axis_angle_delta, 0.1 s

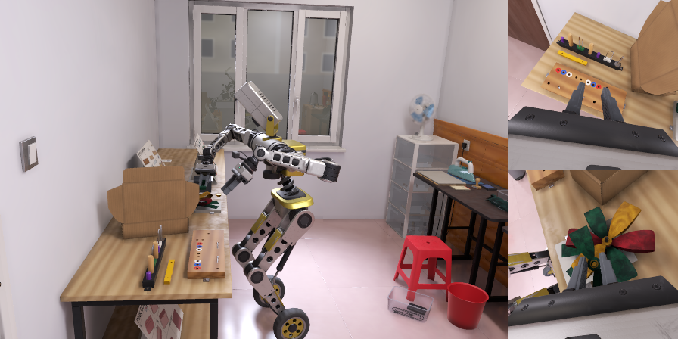R 366 -194 115, 29 58 -76, 89 -45 -1, 23. L 394 413 282, 70 -2 -71, -3 -100 -1, 31. Base. Camera 790 1947 800, -31 -91 -26, -95 31 3

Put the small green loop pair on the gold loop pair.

right position: 1.0 0.7 -0.2; gripper: 0.0
left position: 0.0 0.0 0.0
base: 0.0 0.0 0.0
